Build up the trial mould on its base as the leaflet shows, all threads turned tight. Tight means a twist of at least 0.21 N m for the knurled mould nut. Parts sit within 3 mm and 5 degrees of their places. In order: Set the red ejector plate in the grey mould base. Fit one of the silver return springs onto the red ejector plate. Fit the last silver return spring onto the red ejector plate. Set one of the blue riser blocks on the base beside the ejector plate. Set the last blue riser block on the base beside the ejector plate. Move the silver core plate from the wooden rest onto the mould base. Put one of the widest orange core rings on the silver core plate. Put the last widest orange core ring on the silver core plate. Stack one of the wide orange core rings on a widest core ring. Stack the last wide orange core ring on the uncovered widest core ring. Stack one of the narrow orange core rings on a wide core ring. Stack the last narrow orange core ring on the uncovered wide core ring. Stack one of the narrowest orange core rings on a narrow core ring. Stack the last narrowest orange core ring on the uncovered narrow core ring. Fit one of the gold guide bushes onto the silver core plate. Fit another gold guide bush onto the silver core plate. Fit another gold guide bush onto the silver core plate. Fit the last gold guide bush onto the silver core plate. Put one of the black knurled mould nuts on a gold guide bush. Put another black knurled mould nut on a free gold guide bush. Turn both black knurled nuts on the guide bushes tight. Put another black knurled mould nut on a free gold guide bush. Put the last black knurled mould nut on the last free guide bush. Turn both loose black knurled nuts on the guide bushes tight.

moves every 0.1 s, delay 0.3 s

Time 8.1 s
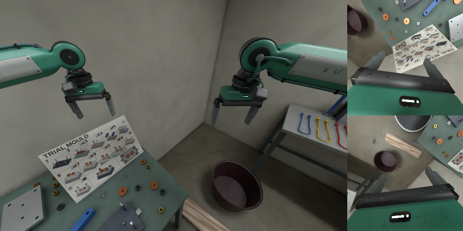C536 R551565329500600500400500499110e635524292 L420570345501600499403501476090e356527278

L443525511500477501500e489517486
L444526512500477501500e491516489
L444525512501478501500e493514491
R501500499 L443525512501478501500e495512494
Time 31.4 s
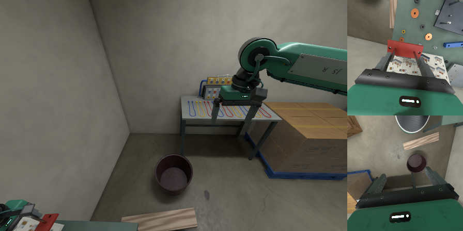C536 R551564329500600500400500498110e635524293 L371644273500600500505500400076e355580179

B490495549
B489494554
B489494560
B488494564
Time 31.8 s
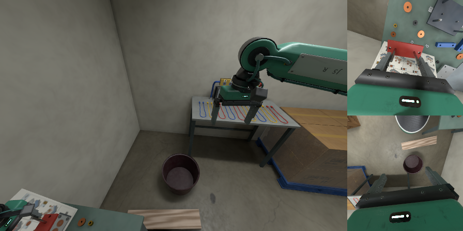C536 R551564329500600500400500498110e634524294 L371644273500600500506500400076e355581178

B487493569
B486492573
B486492576
B485492579
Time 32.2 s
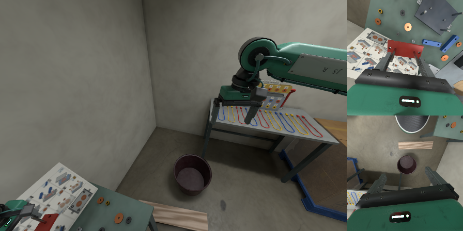C536 R551564329500600500400500498110e634524295 L371644273500600500506500400076e356581176

B485491581
B484491583
B484491584
B484491585
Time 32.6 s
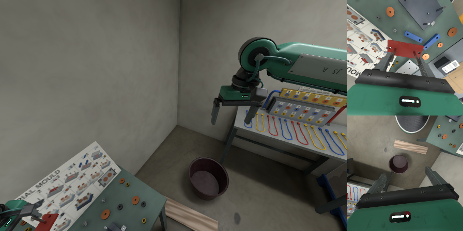C536 R551564329500600500400500499110e633524296 L371644273500600500506500400076e356581176

B484491584
B484491584
B485491583
B485491581
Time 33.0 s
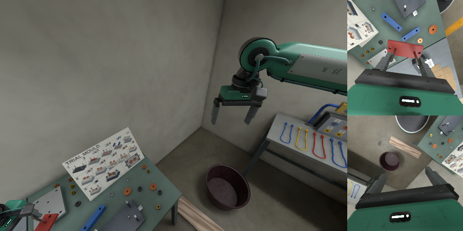C536 R551564329500600500400500498110e633524296 L371644273500600500506500400076e356581176

B485492578
B485492576
B486493572
B487493568
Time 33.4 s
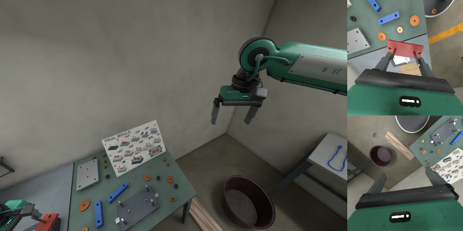C536 R551564329500600500400500498110e634524295 L371644273500600500506500400076e356581176

B488493564
B489494560
B490495554
B491495548
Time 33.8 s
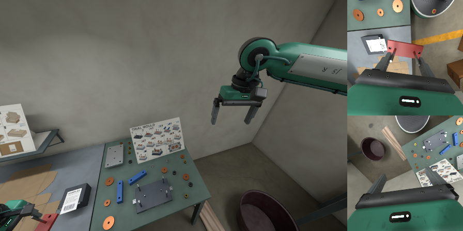C535 R551564329500600500400500498110e634524295 L371644273500600500506500400076e356581177

B492495543
B493496537
B494497530
B496498522
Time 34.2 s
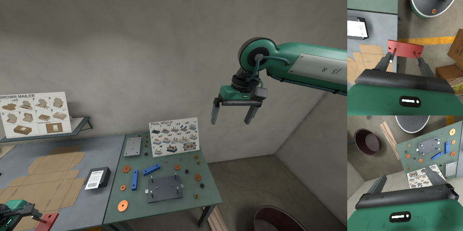C536 R551564329500600500400500499110e635524294 L371644273500600500505500400076e355581179

B497499516
B498499509
hold
hold
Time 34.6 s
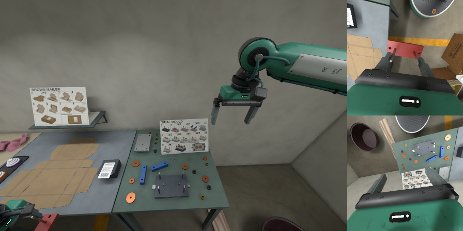C535 R551564329500600500400500498110e635524293 L371644273500600500506500400076e355581181

hold
R501502499 L501501499
R501507498e500508501 L501506499e499507501
R501513498e500515500 L501512498e500516501
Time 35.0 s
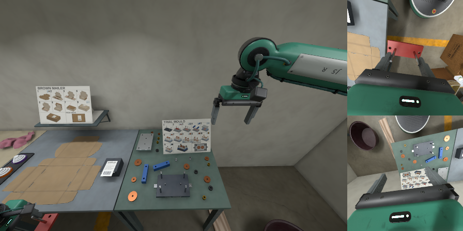C536 R551564329500600500400500499110e635524292 L371644273500600500505500400076e354581181

R501519499e499520500 L501518498e500521501
R501523499e500523501 L501522499e499521501
R502525498e500524501 L501524499e499520502
R502524498e500523501 L501522499e499520502
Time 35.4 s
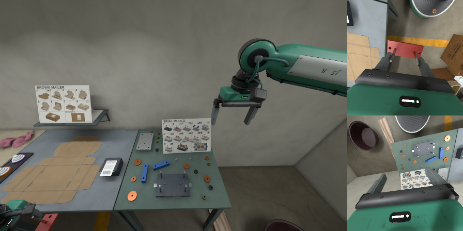C536 R551565329500600500400500499110e635525293 L371644273500600500506500400076e355582181

R501520499e500520501 L501518499e499520501
R501518499e499519501 L501517499e499519501
R501518499e499519500 L501517499e499519501
R501521498e500521500 L501519499e499521501
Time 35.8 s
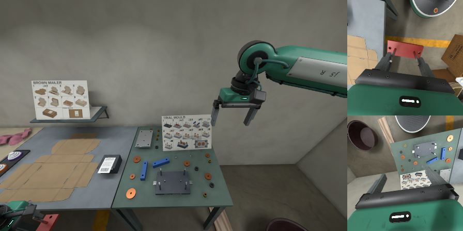C536 R551566329500600500400500498110e636526293 L371646273500600500506500400076e354582182

R501521498e500521501 L501519499e499521501
R502518499e500520501 L501517499e499520501
R502518499e500520500 L501517499e499519501
R501519499e499521500 L501518499e499520501
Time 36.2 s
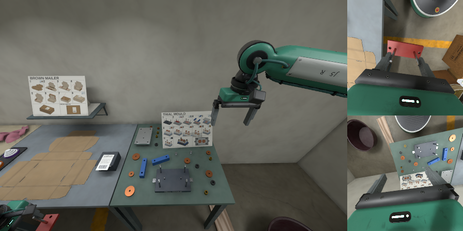C536 R551566329500600500400500498110e636526293 L371645273500600500506500400076e354581182

R501521498e499522501 L500520499e499522501
R501521498e500522501 L500520499e500522501
R501518499e500519500 L501517499e500520501
R501512499e499516500 L501511499e500519500
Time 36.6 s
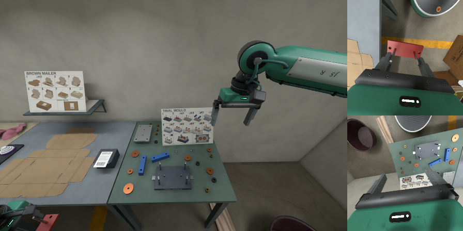C536 R551566329500600500400500499110e635526293 L371645273500600500506500400076e354581182

R501506499e499510500 L501504499e500513500
R501501498
hold
hold
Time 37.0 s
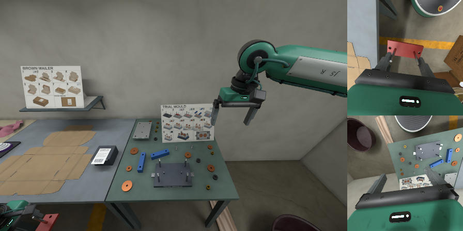C536 R551565329500600500400500499110e635524293 L371644273500600500505500400076e355581181

hold
R500506503500501500500 L506498504500502500500
R499513508 L512496510500505500500
R497525516500503500500 L522493520500509500500
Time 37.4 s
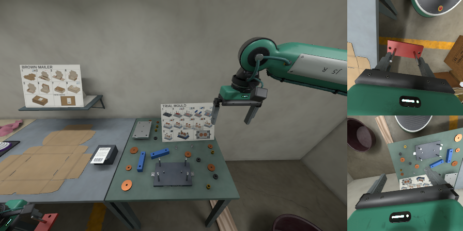C536 R551564329500600500400500499110e635524293 L371644273500600500506500400076e354581182

R496536523500505500460 L532490529500512500500e474483550
R494545528500506500460 L539487536500515500500e470470568
R494549530501506500460 L543486540500518500500e472463580
R493550531501506500460e487517520 L546487541500519500500e480467587
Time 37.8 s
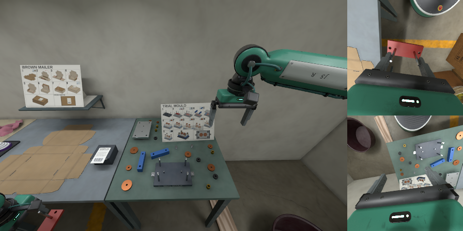C535 R550572335500600500400500502110e633528298 L377642280500600500496500400076e347577195

R494550531501506500465e484518521 L547487541501518500500
R493549531501506500500e483519521 L545486541501518499500
R493550530501506501500 L545485541500518499500
R493550531501506501500 L545485542500518500500
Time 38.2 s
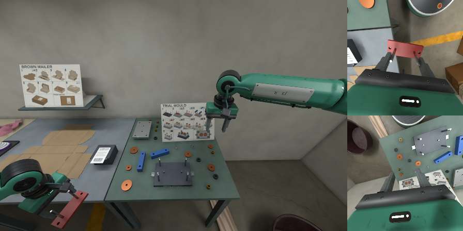C536 R546594348500600499401500511038e627535305 L396637297499600499470499405076e338563231

R494550532501506500500 L546486541501518500500
R493549532501506500500 L547486539501518500500
R493549531501506500500e475526519 L549485534501518500500
R493550531501506500500e473527518 L554485525500518500500
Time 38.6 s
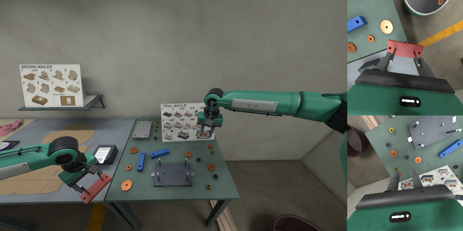C536 R543615362500600499402500520034e619546314 L416631315500600499445499416076e345553265

R492549531501506500500e471529517 L559486516500519500500
R492549531501506500500e468532516 L561486512501519500500
R492548531501506501500e467532514 L561486511501518499500
R493545529501506501500 L560486510500517499500
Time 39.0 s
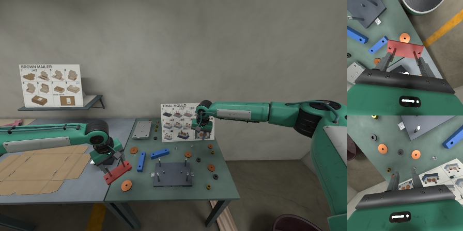C536 R539638376500600499404501529034e608558322 L438626328499600499425499434076e360546292

R494538526501505500500 L560486510500518500500e552492541
R496527518502504500500 L560487510500518500500e554492537
R497516511 L561487510500518500500e554493532
R499507505501501500500 L561486510501518499500e554497527
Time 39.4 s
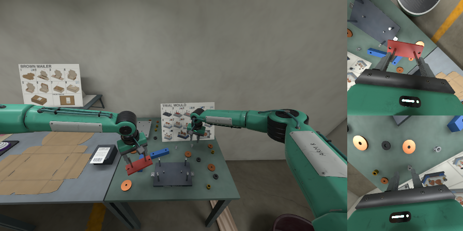C536 R536658389500600499407500537034e594570326 L465620332499600499410499457076e381541311

L559488510501518499500e554500523
L551504508500515500500e550508520
L541522507500512500500e542516516
L523542504501507500500
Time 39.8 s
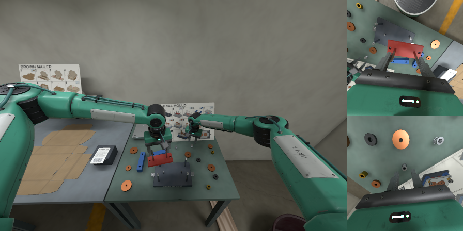C536 R534665393500600500408500540034e590574327 L491615337500600500401500484076e404539323

L506555501
L497557499
L496551498500500499500e504531503
L497537499e505523502
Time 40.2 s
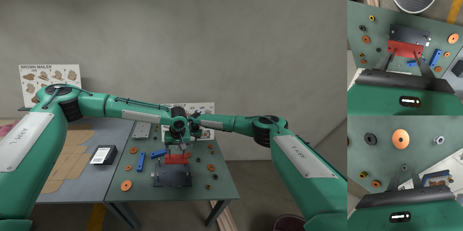C536 R534665393500600500408500540034e590573327 L506628340499600500400499499076e418549328

L498522499e502515501
L499509498e502508501
L499502498e502503500
hold
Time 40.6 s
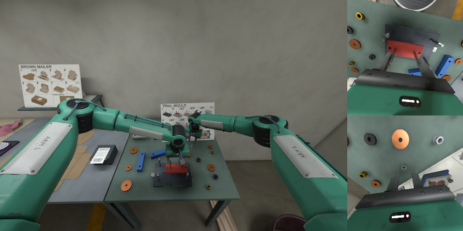C536 R535666393500600500408500540034e590574327 L506648340500600500400500499076e420560329

hold
hold
hold
R499498498 L498498499
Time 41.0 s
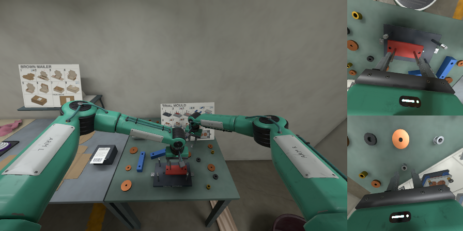C536 R535665393500600500408500540034e590573327 L506649339500600500400500499076e420559329

L497498499
R499498498
hold
hold
hold
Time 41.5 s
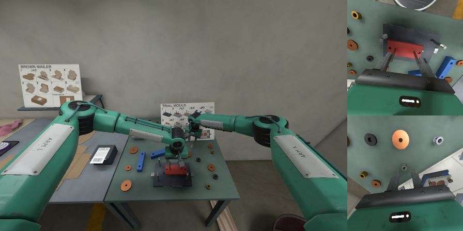C536 R534664393500600500408500540034e590573327 L505649340500600500400500499076e419559329

R501505498 L497499499
R501511497 L495500499
R501516497 L494501499
R500518498 L494501499
R500517498 L494501498
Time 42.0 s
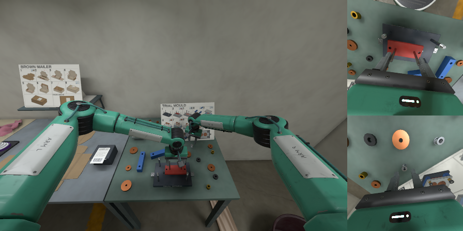C536 R535667393500600500408500540034e590575327 L504649340500600500400500499076e418559329

R500512498 L494501498500499501500
R500505499 L494501499
L494501499
L496502498
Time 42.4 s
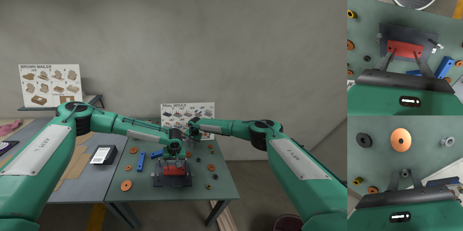C536 R535674392500600500408500540034e589579327 L502651339499600500400499498076e416560328

L498503499
L499505499
L500506499
L500504498
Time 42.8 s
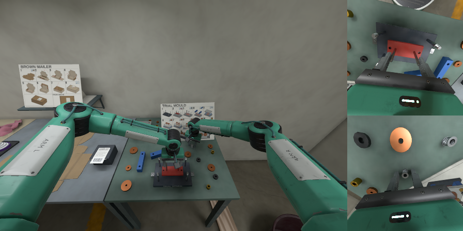C536 R535675392500600500408500540034e588579327 L500652340499600500400499498076e415560328

hold
hold
R500499498500500500466
hold
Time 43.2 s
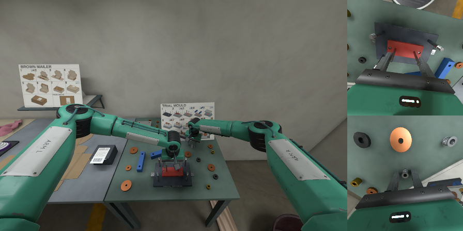C536 R535675392500600500408500540034e588579327 L500654339499600500400499498076e416562328

hold
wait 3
L499499499
hold
hold
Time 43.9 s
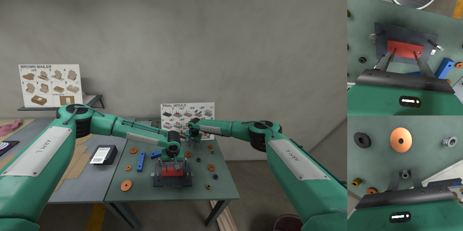C536 R535675392500600500408500540017e588579327 L500654339499600500400499498076e416562328

hold
L500502499
L500505499
L500506499
L500505499500500500510
